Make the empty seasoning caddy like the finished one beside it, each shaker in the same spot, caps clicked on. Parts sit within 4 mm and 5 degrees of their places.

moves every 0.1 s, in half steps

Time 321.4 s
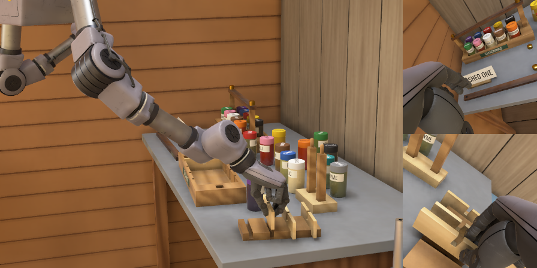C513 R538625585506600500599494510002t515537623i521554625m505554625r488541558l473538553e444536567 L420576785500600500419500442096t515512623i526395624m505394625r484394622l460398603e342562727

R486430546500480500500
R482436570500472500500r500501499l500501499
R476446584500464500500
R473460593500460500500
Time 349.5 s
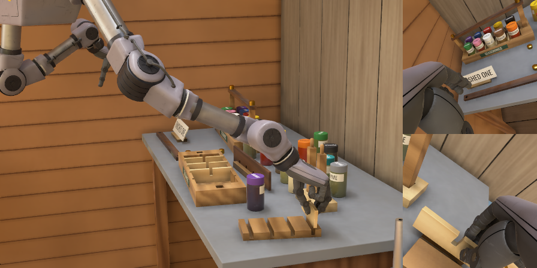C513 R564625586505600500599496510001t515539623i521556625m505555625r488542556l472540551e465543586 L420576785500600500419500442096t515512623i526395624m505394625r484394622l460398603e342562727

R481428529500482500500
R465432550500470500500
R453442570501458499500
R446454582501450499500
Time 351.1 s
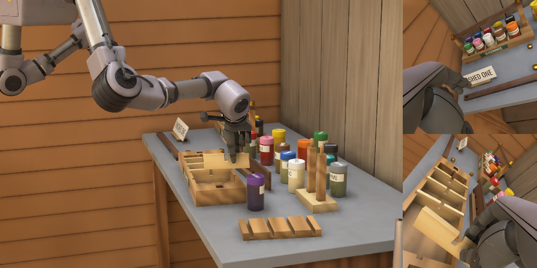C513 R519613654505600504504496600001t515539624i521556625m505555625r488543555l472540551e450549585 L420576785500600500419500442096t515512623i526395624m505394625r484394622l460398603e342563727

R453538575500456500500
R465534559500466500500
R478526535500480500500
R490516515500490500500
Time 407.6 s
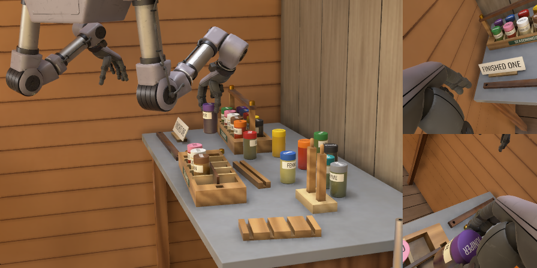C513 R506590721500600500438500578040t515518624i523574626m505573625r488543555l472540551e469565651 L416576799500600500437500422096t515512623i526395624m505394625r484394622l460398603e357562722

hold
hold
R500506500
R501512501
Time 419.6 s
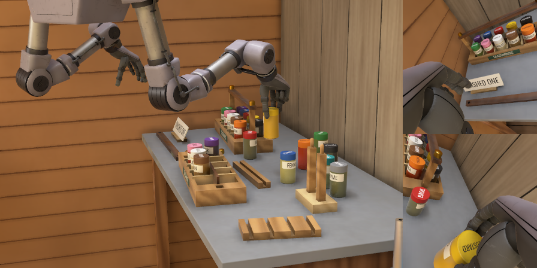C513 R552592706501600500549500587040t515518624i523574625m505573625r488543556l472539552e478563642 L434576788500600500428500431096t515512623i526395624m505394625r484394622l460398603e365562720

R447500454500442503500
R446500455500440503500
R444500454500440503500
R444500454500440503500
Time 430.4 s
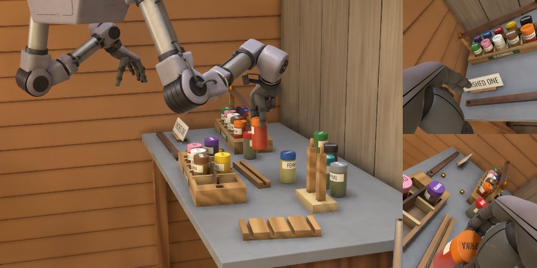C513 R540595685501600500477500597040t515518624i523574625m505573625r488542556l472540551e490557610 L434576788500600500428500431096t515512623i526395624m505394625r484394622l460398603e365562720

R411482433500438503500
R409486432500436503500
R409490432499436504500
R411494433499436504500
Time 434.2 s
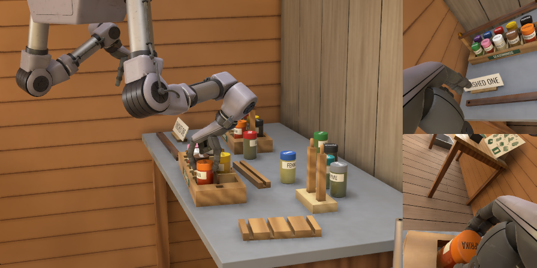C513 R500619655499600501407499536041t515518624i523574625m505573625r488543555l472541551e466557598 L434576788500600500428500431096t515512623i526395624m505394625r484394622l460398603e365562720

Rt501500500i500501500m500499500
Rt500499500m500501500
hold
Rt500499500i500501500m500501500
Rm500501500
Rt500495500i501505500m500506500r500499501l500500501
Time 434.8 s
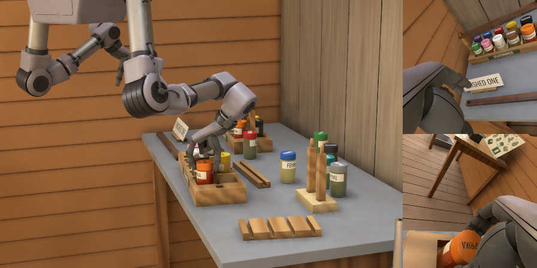C513 R500619655499600501407499536045t516515624i523576625m505575626r488543555l472540551e466557598 L434576788500600500428500431096t515512623i526395624m505394625r484394622l460398603e365562720

Rt500493500i501508500m500510500r500499505l500499504
Ri501508500r500497506l501497506
Rr500498507l501498506
Rr500499505
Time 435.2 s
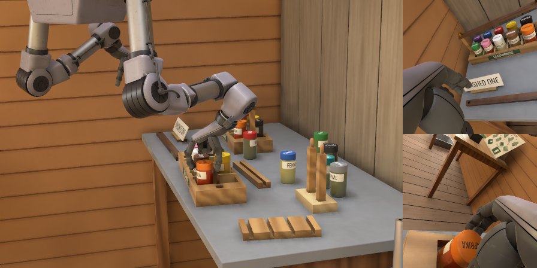C513 R500619655499600501407499536061t516509624i524585625m505585626r489540562l473538557e466557598 L434576788500600500428500431096t515512623i526395624m505394625r484394622l460398603e365562720

Rr500500504l500500502
R500478500
R501444501
R514430506500508500500
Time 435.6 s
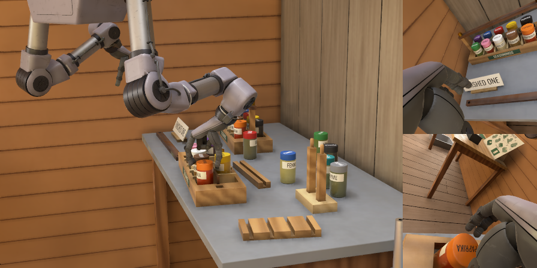C513 R500614656499600501407499536062t515508624i524585625m505585626r489540566l473538559e468556595 L434576788500600500428500431096t515512623i526395624m505394625r484394622l460398603e365562720

R534438515500520500500
R559460527500534500500
R580484537500548500500
R591502543501556501500
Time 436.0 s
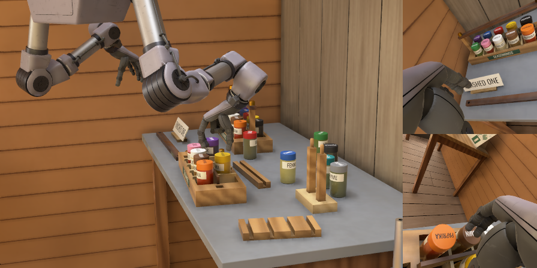C513 R509605659500600500414500552062t515508624i524585625m505585626r489540566l473538559e480551590 L434576788500600500428500431096t515512623i526395624m505394625r484394622l460398603e365562720

R597508546501560501500l500500501
R601508547500560500500
R600508546501560499500
R601510547500560497500
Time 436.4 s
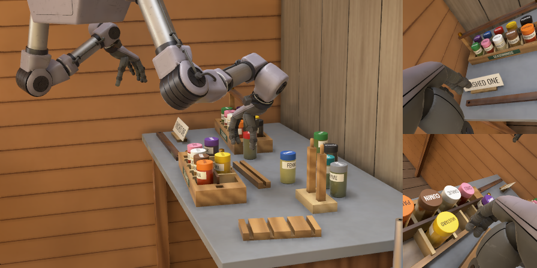C513 R532606670499600501449499586062t515508624i524585625m505585626r489540566l473538560e490551596 L434576788500600500428500431096t515512623i526395624m505394625r484394622l460398603e365562719

R598510544499558499500
R599510549500560497500
R601510547500560497500
R598510547500560497500
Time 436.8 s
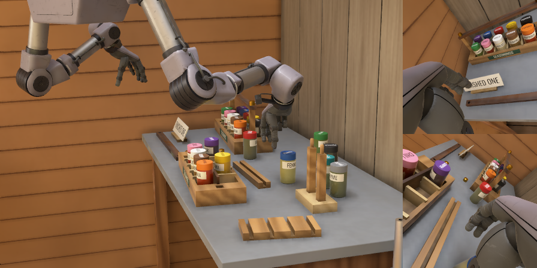C513 R552608680499600501489499599062t515508624i524585625m505585626r489540566l473538560e494554608 L434576788500600500428500431096t515512623i526395624m505394625r484394622l460398603e365562719

R598510547499560499500
R598510547499560499500
R598508547500560497500
R598510547499560496500
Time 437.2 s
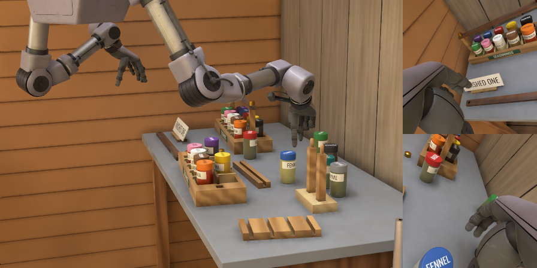C513 R573610690498600501532500595062t515508624i524585625m505585626r489540566l473538560e499556624 L434576788500600500428500431096t515512623i526395624m505394625r484394622l460398603e365562719

R597510546497558497500
R595510547497558497500
R592508544497556497500
R574508540499546499500
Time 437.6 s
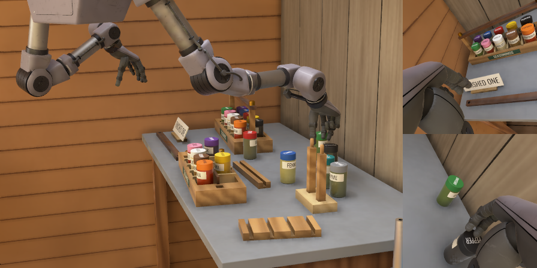C513 R593612699498600500567501574062t516508624i524585625m505585626r489540566l473538560e507551644 L434576788500600500428500431096t515512623i526395624m505394625r484394622l460398603e365562719

R552506528499532499500
R528506515497518497500
hold
hold
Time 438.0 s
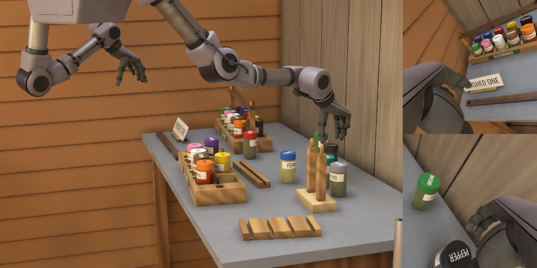C513 R601612702499600500578501563062t516508624i524585625m505585626r489540566l473538560e511546653 L434576788500600500428500431096t515512623i526395624m505394625r484394622l460398603e365562719

hold
R500502500i500499500m500499500
R500516500501498499500t499504500i500496500m500496500
R499530499501494499500t499505500i500495500m500495500
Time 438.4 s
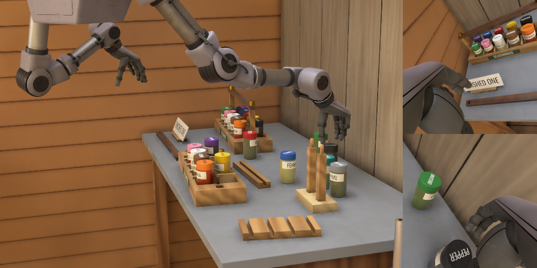C513 R601614702500600500578500563060t515509624i524584625m505584626r489540566l473538560e511546654 L434576788500600500428500431096t515512623i526395624m505394625r484394622l460398603e365562720

R499538499t500505500i500495500m500495500
R500536500t500504500i500495500m500494500
R500528500t500504500i500495500m500494500
R499518499t500504500i500495500m500494500
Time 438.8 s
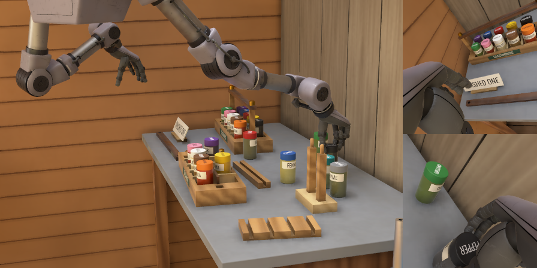C513 R600621702500600500576500565047t515515624i523577625m505576626r489540566l473538560e513544656 L434576788500600500428500431096t515512623i526395624m505394625r484394622l460398603e365562720

R500510500t500504500i500495500m500494500
Rt500499500i500495500m500499500
Rt501508499i500497500m500497499l500500499
Rt501518497i500495499m500493497r500500497l500500497
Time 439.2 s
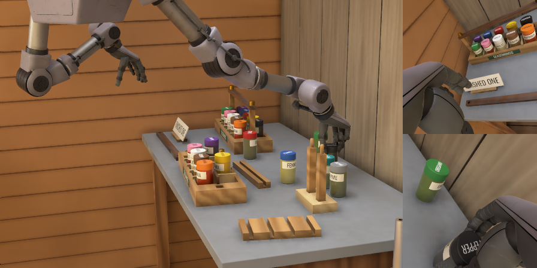C513 R601622702500600500576500565042t515516624i523574626m505573626r489540566l473538559e514543657 L434576788500600500428500431096t515512623i526395624m505394625r484394622l460398603e365562720

Rt502525495i499491498m500489496
Rr500500497l500500498
Rt502524495i499488498m500488497r500500497l500500498
Rl500500498
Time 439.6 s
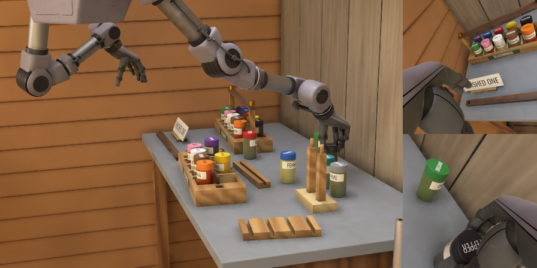C513 R601622702500600500576500565040t515517624i523573625m505572625r489540561l473538556e514543657 L434576788500600500428500431096t515512623i526395624m505394625r484394622l460398603e365562720

R500498500r500500497l500500498
R499482499
R499464499500498500500m500488496r500501497l500501498
R492442494499492499500
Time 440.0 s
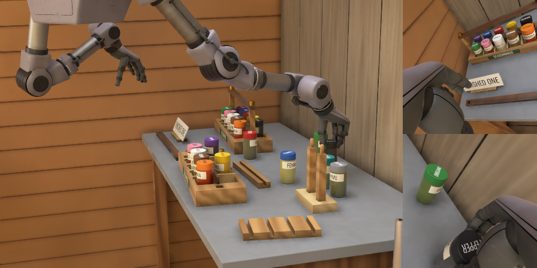C513 R600617702500600500576500566040t515517624i523573626m505572626r488541558l473539554e512545655 L434576788500600500428500431096t515512623i526395624m505394625r484394622l460398603e365562720

R476428487500484500500
R452430474500472500500r500501499l500501498
R431438463500460500500
R420444457501450501500
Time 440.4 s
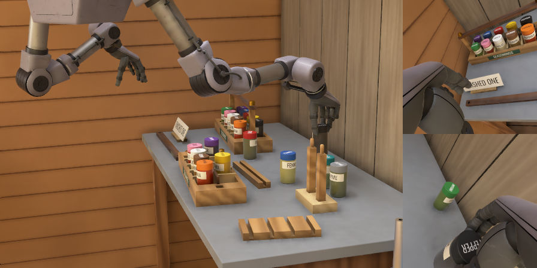C513 R589603696501600500559499581040t515517624i523573626m505572625r488542557l472540552e505553639 L434576788500600500428500431096t515512623i526395624m505394625r484394622l460398603e365562720

R415450454501446501500r500501499l500501499
R410458453500444503500
R405468450500442503500
R406482451500440503500
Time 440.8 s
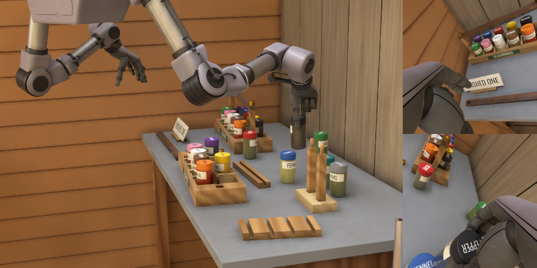C513 R570595686502600500522500598040t515517624i523573626m505572625r488543556l472540551e501554617 L434576788500600500428500431096t515512623i526395624m505394625r484394622l460398603e365562720

R405490450500440503500
R403494449500440503500
R402496447500440503500
R402496447500438503500
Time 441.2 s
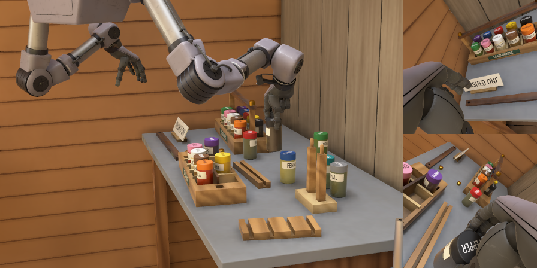C513 R549594675502600500479501598040t515517624i523573626m505572625r488543556l472540551e499548598 L434576788500600500428500431096t515512623i526395624m505394625r484394622l460398603e365562720

R399498447500438503500
R402498447500440503500
R401496449500438503500
R406496451500440503500
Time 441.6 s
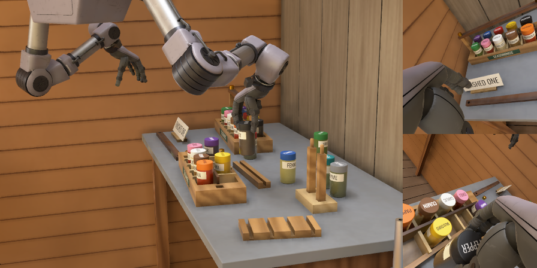C513 R528593665502600500439501579040t515517624i523573626m505572625r488543556l472540551e497540584 L434576788500600500428500431096t515512623i526395624m505394625r484394622l460398603e365562720

R412496454500446503500
R434498463500460503500
R458498477500472503500
R480500488
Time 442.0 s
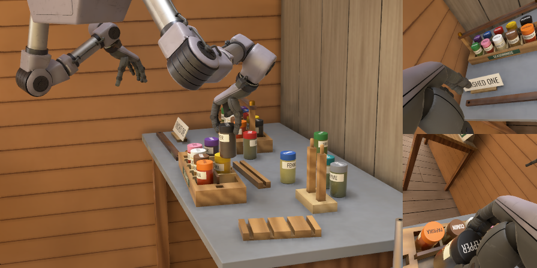C513 R516592658501600501420500560040t515517624i523573626m505572625r488543556l472540551e495536578 L434576788500600500428500431096t515512623i526395624m505394625r484394622l460398603e365562720

hold
hold
hold
R500524500
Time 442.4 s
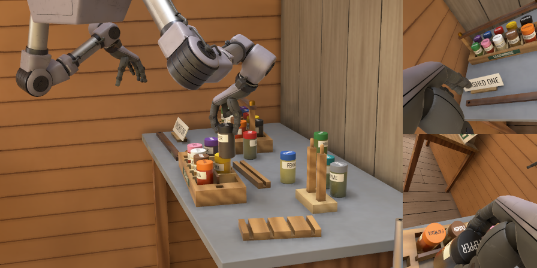C513 R516593658500600500420500560040t515517624i523573626m505572625r488543556l472540551e495536578 L434576788500600500428500431096t515512623i526395624m505394625r484394622l460398603e365562720

R500552500499498501500
R499570501
R501572501
R501570499
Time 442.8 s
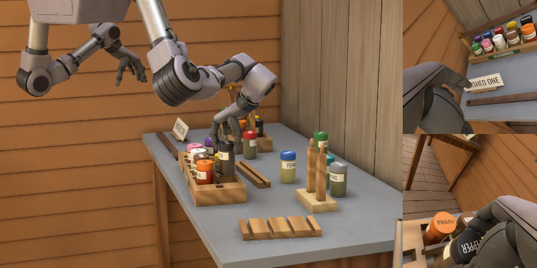C513 R516608658499600500420499559040t515517624i523573626m505572625r488543556l472540551e485547586 L434576788500600500428500431096t515512623i526395624m505394625r484394622l460398603e365562719

R500568500
R499552501
R500536500
R501520499
